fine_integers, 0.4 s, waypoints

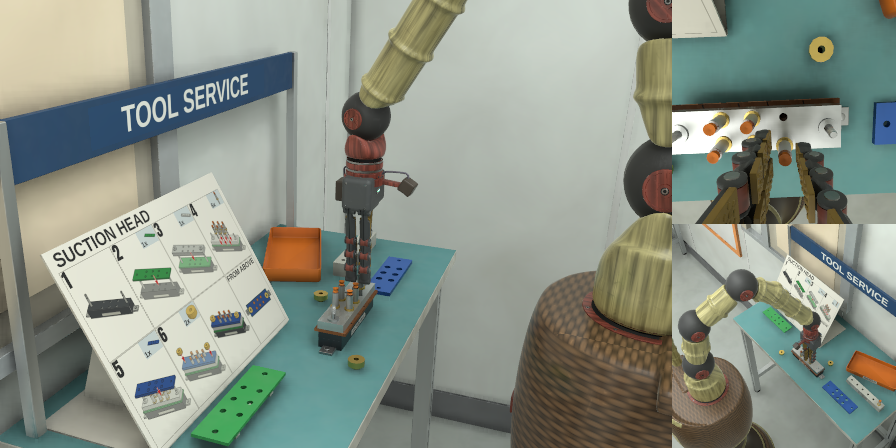R 514 -91 101, -1 0 -100, 11 -99 0, 21. Base. Camera 45 985 605, 41 -85 -34, -90 -44 3
51405,-9128,10139,31348,1788,-98,2099,0,0,0

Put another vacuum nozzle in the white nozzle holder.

51305,-9161,9753,31365,1786,-60,2100,2,-5,-1
